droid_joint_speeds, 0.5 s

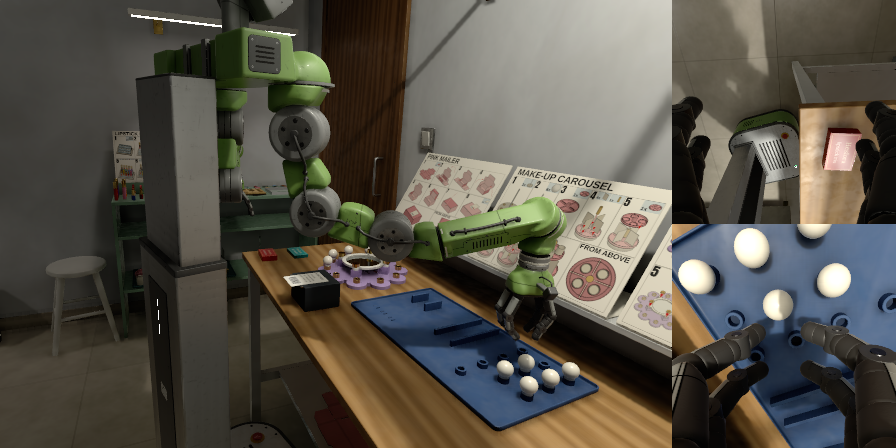R joints 46 13 50 45 128 137 -63, 436 -557 98, 0 1 -100, -83 56 0, 28, tips 18 -22 147, 18 22 147, -18 22 146, -18 -22 147. L joints 63 -16 82 51 113 155 -147, 269 563 151, 0 0 -100, 95 -31 0, 126, tips 18 74 147, 18 -74 147, -18 -74 147, -18 74 147. Torso joints 696. Base. Camera -416 -949 539, 61 76 -25, 79 -62 4

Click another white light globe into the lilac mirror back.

[0.06, 0.09, -0.16, -0.02, 0.11, -0.16, 0.07, 0.78, 0.000, 0.000, 0.000, 0.000, 0.000, 0.000, 0.000, 0.000, 0.000, 0.000, 0.000, 0.000, 0.00, 0.00, 0.00, 0.00, 0.00, 0.00, 0.00, 0.00, 0.000, 0.000, 0.000, 0.000, 0.000, 0.000, 0.000, 0.000, 0.000, 0.000, 0.000, 0.000, 0.000, 0.000, 0.000, 0.000]
